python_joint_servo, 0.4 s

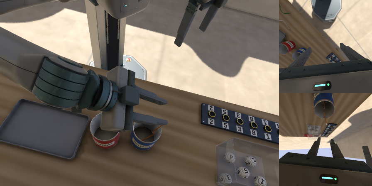R joints -47 109 51 98 141 -48 -35, 647 -370 269, 45 68 -58, -73 66 20, 44. L joints 116 4 -85 86 -64 98 -94, 513 -97 307, 0 0 -100, 0 100 0, 128. Torso joints 621. Camera 712 -577 662, -31 43 -85, 66 74 13
right.servo_j([-0.819, 1.895, 0.890, 1.704, 2.454, -0.841, -0.610])
right.gripper.move(0.044)
left.servo_j([2.026, 0.063, -1.481, 1.506, -1.122, 1.707, -1.646])
left.gripper.move(0.128)
torso.move(0.621)

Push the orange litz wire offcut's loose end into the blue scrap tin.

finish()
